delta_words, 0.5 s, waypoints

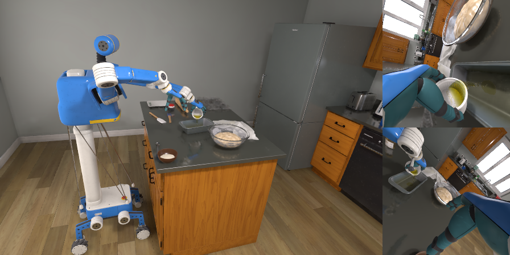R -72 482 1309, 0 100 0, 95 0 33, 96, tips 15 -12 123, 21 106 124, 4 106 125. L 88 639 1663, 2 90 43, -100 0 5, 82, tips 16 2 125, 21 -96 126, 4 -95 126. Base. Camera 780, 2 42 91, 100 -6 0

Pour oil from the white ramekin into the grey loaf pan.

R right 0 tipaway 0 L left 1 up 1 near 2 tipaway 3 close 15t501480501i500516501m500506500
